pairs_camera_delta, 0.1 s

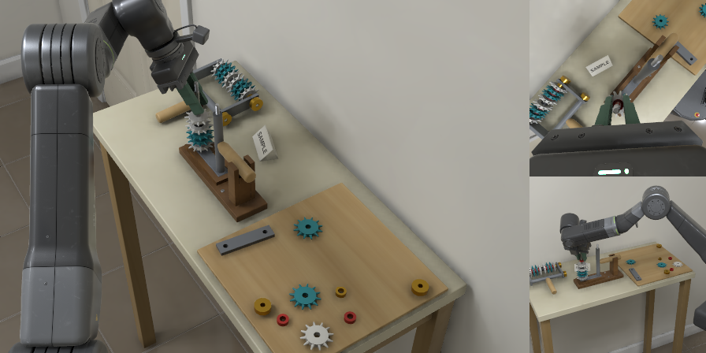R -128 -142 1526, 42 71 56, -22 68 -70, 19. Camera 1102, 0 -72 -70

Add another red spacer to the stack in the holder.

position x=+0 y=+8 z=+9 rotation rx=+0.1 ry=+0.0 rz=+0.0 grip=-19
